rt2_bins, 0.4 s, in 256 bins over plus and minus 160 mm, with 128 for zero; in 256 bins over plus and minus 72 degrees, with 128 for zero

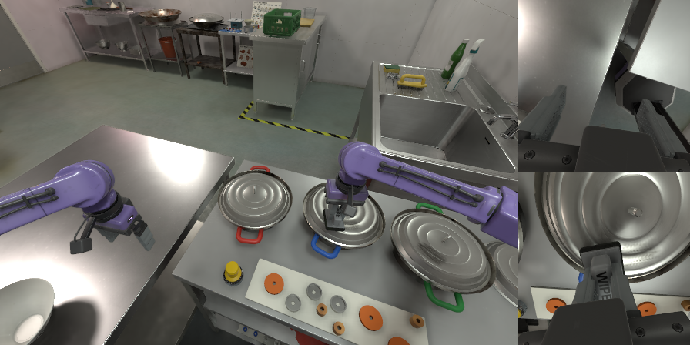R 501 -242 147, 0 0 -100, -13 -99 -1, 21. L 429 309 171, 0 0 -100, -26 -97 0, 94. Base. Camera 132 -4 683, 72 -3 -70, -4 -100 0

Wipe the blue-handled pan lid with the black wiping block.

0 128 127 128 128 128 128 254 128 128 128 128 128 128 0 128 128 128
